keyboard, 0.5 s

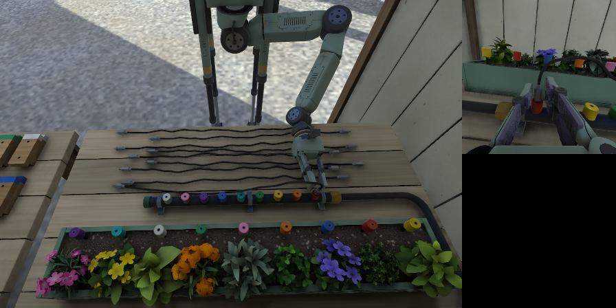R 238 624 315, 6 0 -100, -99 -10 -6, 24. Base. Camera 716, -2 83 55, 100 2 0

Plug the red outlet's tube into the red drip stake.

> a53 r24 w47 i4 q15 j18
